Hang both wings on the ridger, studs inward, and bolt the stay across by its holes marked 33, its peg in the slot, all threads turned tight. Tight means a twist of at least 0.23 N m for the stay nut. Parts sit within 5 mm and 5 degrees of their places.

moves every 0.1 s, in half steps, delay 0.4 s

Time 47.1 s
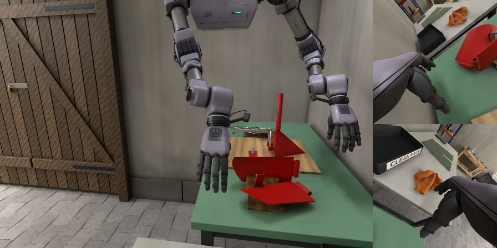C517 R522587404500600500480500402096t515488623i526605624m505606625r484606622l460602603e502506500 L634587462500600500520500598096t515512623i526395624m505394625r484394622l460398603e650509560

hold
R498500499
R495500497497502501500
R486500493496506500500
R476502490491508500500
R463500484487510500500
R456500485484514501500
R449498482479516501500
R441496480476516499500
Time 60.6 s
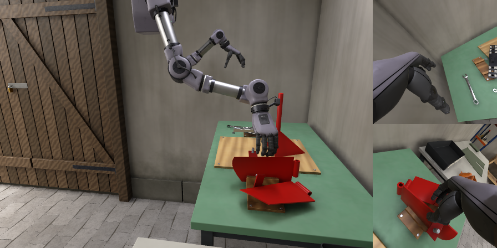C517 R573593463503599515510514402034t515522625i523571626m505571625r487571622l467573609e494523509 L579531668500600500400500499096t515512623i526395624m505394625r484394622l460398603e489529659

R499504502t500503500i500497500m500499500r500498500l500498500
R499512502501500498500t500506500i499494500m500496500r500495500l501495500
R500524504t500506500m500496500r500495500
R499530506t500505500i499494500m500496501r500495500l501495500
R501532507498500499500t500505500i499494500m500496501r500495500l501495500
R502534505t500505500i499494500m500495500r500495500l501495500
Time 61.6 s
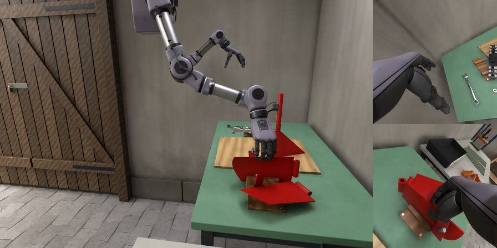C517 R573600464504599514510514401019t515530625i522563626m505566626r488564622l468566609e496523511 L579531668500600500400500499096t515512623i526395624m505394625r484394622l460398603e489529659

Rt500505499m500494499r501494500l501495500
Rt500506499i500501500m500494499r500495500l501495500
Rt501510496i500495498m500497498r500499500l500498500
Rt503523489i499488495m500494496
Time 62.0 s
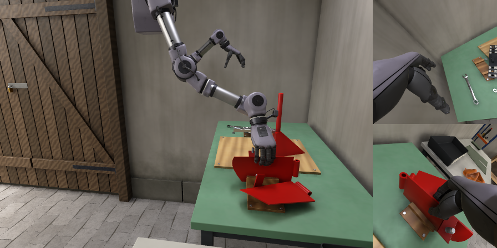C517 R573606465504599514510514401007t515537625i522560625m505557626r488556622l470558609e500522514 L579531668500600500400500499096t515512623i526395624m505394625r484394622l460398603e489529659

Rt505534480i499482492m500490493
Rt505533481i499482492m500488494
Rt504531482m500488494
Ri498481492
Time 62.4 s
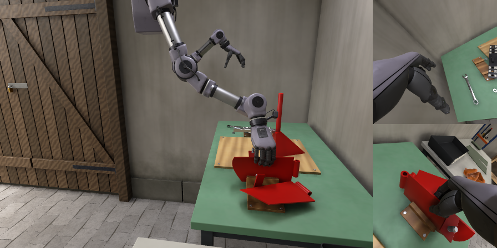C517 R573607465504599514510514401001t515541624i522559625m505555626r489552622l471554610e500522514 L579532668500600500400500499096t515512623i526395624m505394625r484394622l460398603e489529659

hold
R501494498
R499488497
R501476498
R504460497
R505444503500498500500
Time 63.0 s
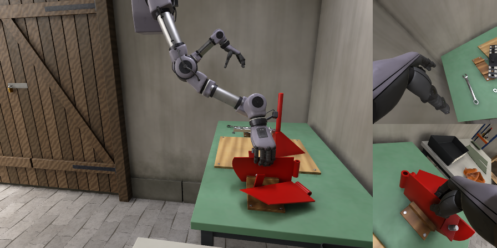C517 R573607465504599514510514401000t515544623i522559625m505555625r489553622l470554610e500522514 L579531668500600500400500499096t515512623i526395624m505394625r484394622l460398603e489529659

R502430510500496500500
R501426525500492500500
R500428536500488500500t505530483m500486492r500495498
R501436543500488500500r500494497l500497499
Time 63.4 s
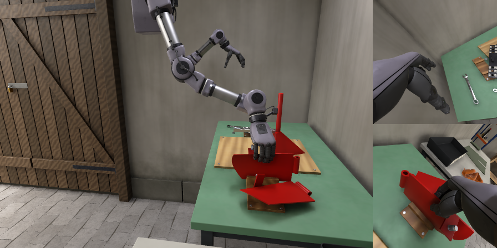C517 R573602466504599514510513401000t515544623i522559625m505555626r489553622l470554610e497523513 L579531668500600500400500499096t515512623i526395624m505394625r484394622l460398603e489529659

R502446541500488500500
R503462530500490500500
R502476519500494500500
R501486507
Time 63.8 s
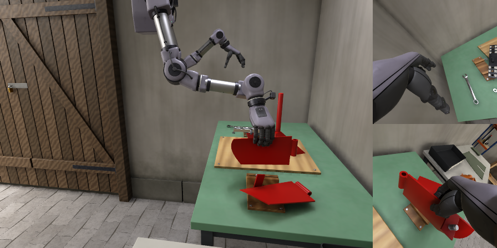C517 R572586473503599514517513402000t515544623i522559625m505555626r489552622l471554609e487525512 L579531668500600500400500499096t515512623i526395624m505394625r484394622l460398603e489529659

hold
hold
B500501500
B502508501
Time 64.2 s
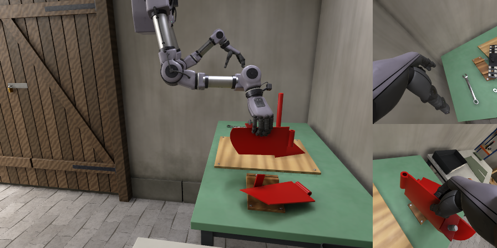C517 R572581478502599513522513403000t515544623i522559625m505555625r489552621l471552609e485526514 L579531668500600500400500499096t515512623i526395624m505394625r484394622l460398603e489529659

R503494499 B505519502
B506525502
B505519502
hold
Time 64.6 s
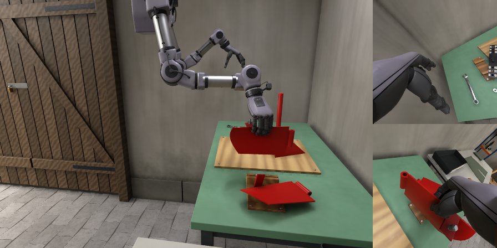C517 R572581478502599513522513403000t515544623i522559625m505555625r489552621l471552609e485526514 L579532668500600500400500499096t515512623i526395624m505394625r484394622l460398603e489529659

hold
Rt504530484r500497499
hold
R502496501
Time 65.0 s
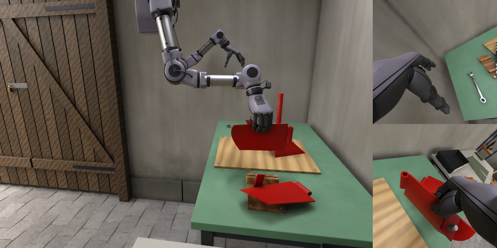C517 R575581488502599514523513403000t515544623i522559625m505555625r489552621l471552609e488526523 L581531678500600500400500498096t515512623i526395624m505394625r484394622l460398603e491529668

hold
hold
R501494507500498500500
R500494518500494500500
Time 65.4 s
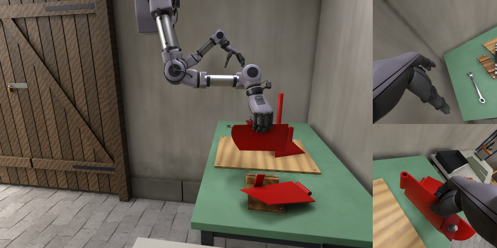C517 R575581487502599514523513403000t515544623i522559625m505555625r489552621l471552609e488526522 L580531677500600500400500498096t515512623i526395624m505394625r484394622l460398603e491529668

R500494538498490499500
R499496557498484499500
R498498577497478501500
R500496587497476501500
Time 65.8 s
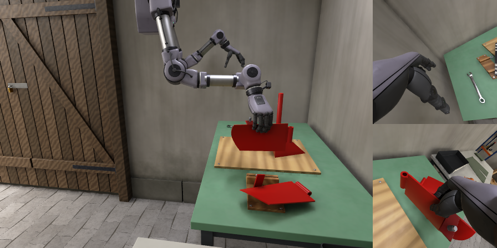C517 R575581489502599514525513404000t515544623i522559625m505555625r489552621l471552609e487527524 L580532677500600500400500498096t515512623i526395624m505394625r484394622l460398603e491529668

R500494591498476499500
R499496589498476499500
R498496577498478499500
R500496564498482499500
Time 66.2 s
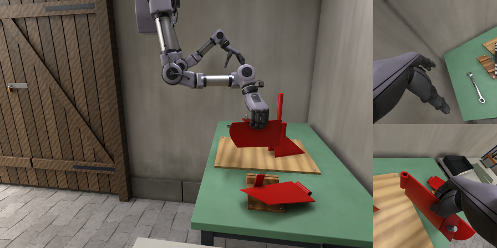C517 R574581505500599511539511408000t515544623i522559625m505555625r489552621l471552609e484530536 L580532677500600500400500498096t515512623i526395624m505394625r484394622l460398603e491529668

R501494543500488500500
R500494527500492500500
R502494510
hold
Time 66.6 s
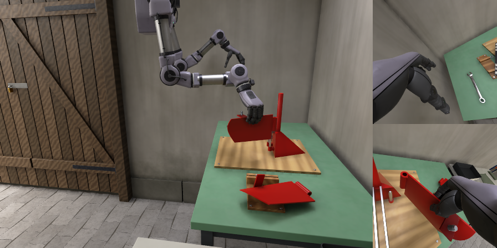C517 R574582522498600510553509416000t515544623i521559625m505555625r489552621l471552609e480531550 L580532677500600500400500498096t515512623i526395624m505394625r484394622l460398603e491529668

hold
R501494498
hold
Rt504529484i498480491r500498499
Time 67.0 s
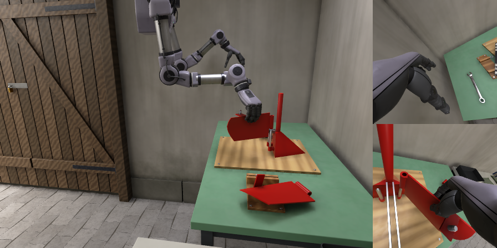C517 R574582526498600509556509418000t515544623i521559625m505555625r489552621l471552609e480531553 L580532677500600500400500498096t515512623i526395624m505394625r484394622l460398603e491529668

hold
hold
hold
hold
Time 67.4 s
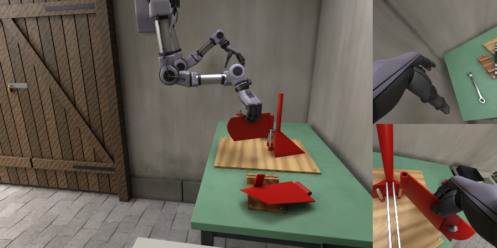C517 R574582526498600510556509418000t515544623i521559625m505555625r489552621l471552609e480531553 L580532677500600500400500498096t515512623i526395624m505394625r484394622l460398603e491529668

hold
R503494499
hold
hold
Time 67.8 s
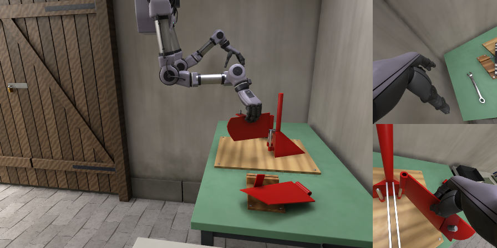C517 R574582526498600510556509418000t515543623i521559625m505555625r489552622l471552609e480531553 L580532677500600500400500498096t515512623i526395624m505394625r484394622l460398603e491529668

hold
R503494499502500501500
R503496499
R503496499504502500500
R504498502
R504498500503502499500
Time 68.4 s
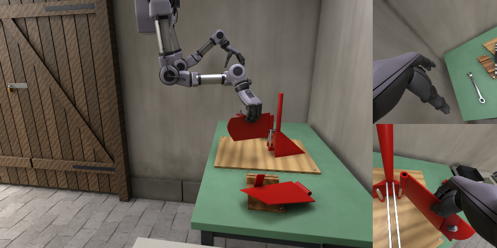C517 R574582526498599510556509418000t515543623i521559625m505555625r489552622l471552609e480531553 L580532677500600500400500498096t515512623i526395624m505394625r484394622l460398603e491529668

R503502499
R501506498
R501510498t503528485r500497499
R501512498501500503500
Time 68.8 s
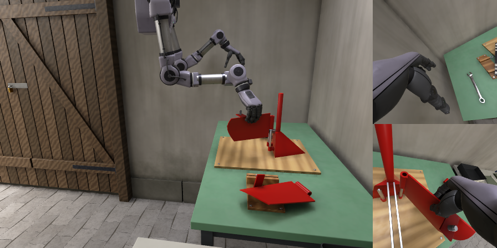C517 R574583526498599513555512417000t515543623i521558625m505555625r489552622l471552609e481531552 L580532677500600500400500498096t515512623i526395624m505394625r484394622l460398603e491529668

R503514499500500504500
R504514500497500507500
R504518500497500512500
R504520500496500513500
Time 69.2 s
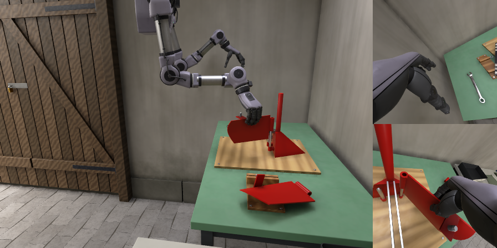C517 R574586526497599513555513417000t515543623i521558625m505555625r489552622l471552609e481531552 L580532677500600500400500498096t515512623i526395624m505394625r484394622l460398603e491529668

R503520499497500512500
R500524500
R501524498
R501524498
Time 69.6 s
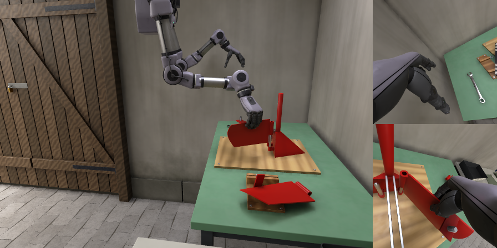C517 R575590526491599511554514417000t515543623i521558625m505555625r489552622l471552609e484530552 L580532677500600500400500498096t515512623i526395624m505394625r484394622l460398603e491529668

R501522498
R501522498
R501522498
R503520499
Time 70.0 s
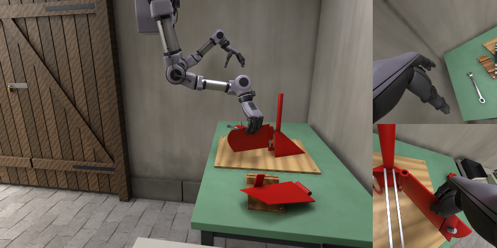C517 R575597526487599510553516417000t515543623i521558625m505555625r489552622l471552609e488530552 L580532677500600500400500498096t515512623i526395624m505394625r484394622l460398603e491529668

R503520499
R501512498
R501506498
R502500501499500502500
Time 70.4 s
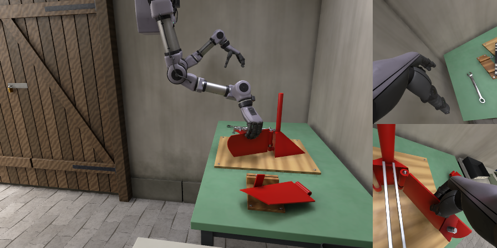C517 R575603526487599511553516417000t515543623i521558625m505555625r489552622l471552609e489530552 L580532677500600500400500498096t515512623i526395624m505394625r484394622l460398603e491529668

R502500501499500502500
hold
hold
R502494501
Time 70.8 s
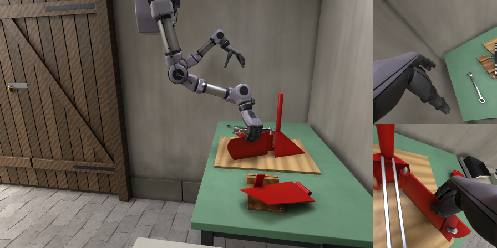C517 R575606526488599510553515417000t515543623i521558624m505554625r489552622l471552609e490529552 L581532677500600500400500498096t515512623i526395624m505394625r484394622l460398603e491529668

hold
hold
hold
R501500498t503525488i499484493m500489494r500498499l500499500
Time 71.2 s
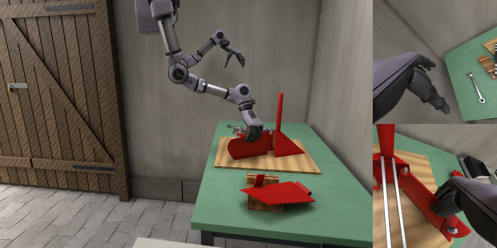C517 R575606526487599510553516417000t515543623i521558624m505554625r489552622l471552609e490529552 L580532677500600500400500498096t515512623i526395624m505394625r484394622l460398603e491529668

R501502498t501511496i500493498m500495498r500499499
R500502500t500499500i500501500m500501500r500501500l500501500
R499504502
Ri500501500m500501500r500501500
Rt500500499i500501500m500501500r500501500l500502500
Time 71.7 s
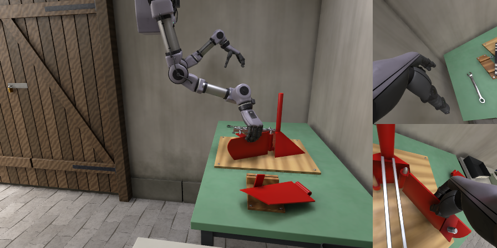C517 R575606526487599510553515417000t515542624i521558624m505554625r489552622l471552609e490529552 L581531677500600500400500498096t515512623i526395624m505394625r484394622l460398603e491529668

Rt500499500i500502500m500502500r500503500l499503500
Rt500492500i501506500m500507500r499507500l499506500
Rt500487501i501510501m500510500r499511500l498511500
Rt500488501i501509501m500509500r499508499l498508500
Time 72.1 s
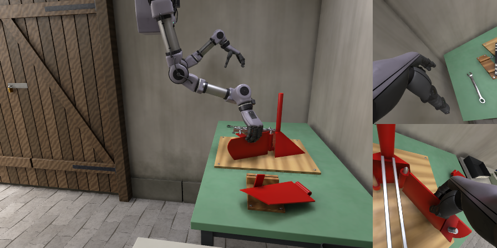C517 R575606526487599510553515417003t515540624i522560625m505556626r489553622l471553609e491529552 L581532677500600500400500498096t515512623i526395624m505394625r484394622l460398603e491529668

Rr499508500l498508500
Ri500501500l499505500
Ri500499500r500503500
Ri500498500
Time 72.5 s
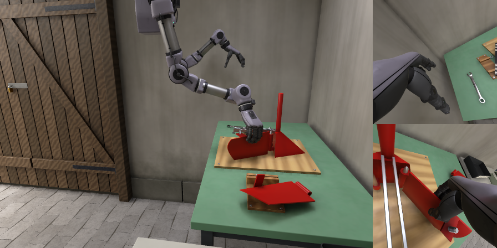C517 R575606526487599510553516417021t515531624i522568625m505565625r488563622l469562609e491529552 L581532677500600500400500498096t515512623i526395624m505394625r484394622l460398603e491529668

Ri500497500
hold
hold
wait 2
R499500502
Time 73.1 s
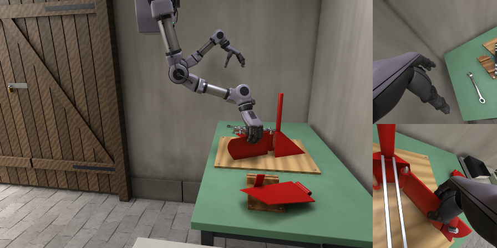C517 R575606526487599510553516417028t515526625i522568626m505568625r487568621l467569609e491529552 L581532677500600500400500498096t515512623i526395624m505394625r484394622l460398603e491529668

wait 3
R500494500 Lt500498501i500502501m500503500r500503500l500502501
R501486498 Lt500494501i499506501m500506500r501506500l501504502
R502476496 Lt500491501i499509501m500509500r501509500l501506503
R504466495500498500500 Lt500490500i499509500m500510500r501510500l501506503
R505450498498492499500 Lt500490500i499509500m500511500r501510500l501506503
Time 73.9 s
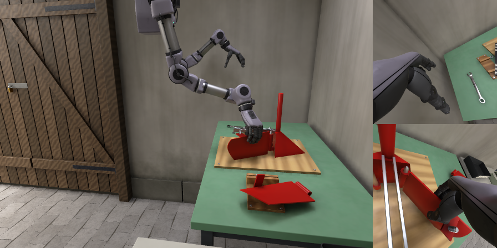C517 R575606526487599510553515417027t515526625i522568626m505568625r487568621l467569609e490529552 L581532677500600500400500498096t515512623i526395624m505394625r484394622l460398603e491529668

R509438500499484497500 Lt500490500i499510500m500511500r501510500l502507503
R511428505498468495500 Lt500490500i499510500m500510500r501510500l502508502
R513420511496456494500 Lt500489500i499510500m500510500r501510500l502509501
R513410515497446492500 Lt500489500i499510500m500510500r501511500l502509500
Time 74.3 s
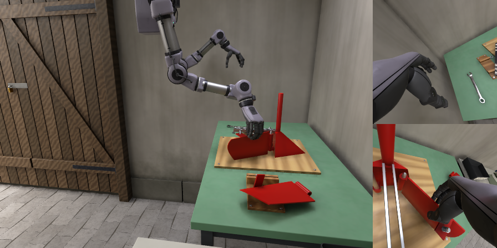C517 R576598526487599509555515418027t515526625i522568626m505568625r487568621l467569609e488530552 L581531677500600500400500498076t515499624i525407626m505407625r485407622l462406607e491529668

R513406515497442492500 Lt500489500i499510500m500510500r501510500l502509500
R512404512499448493500 Lt500492499i500504499m500502499r500505500l502507500
R510404511501456494500 Lt500502500i500501500m500501500r500501500l500501500
R509402509501462494500 Lt500502500i500502500m500503500r500502500l500502500
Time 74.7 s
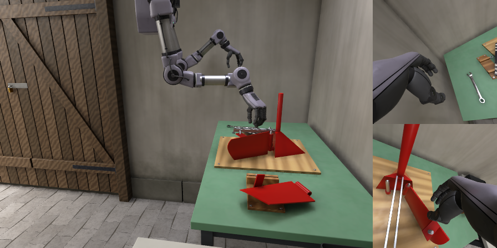C517 R578583527489599504575511434027t515526625i522568626m505568625r487568621l467569609e484530552 L581532677500600500400500498053t515488624i524419626m505419625r486419622l464417609e491529668

R507402508500464496500 Lt500499500i500501500m500500501l501503500
R507404508500466496500 Lt501483497i499508498m500503499
R507406508502468496500 Lt500500501i500501500m500501500l500501500
R505416507502474496500 Lt500501501
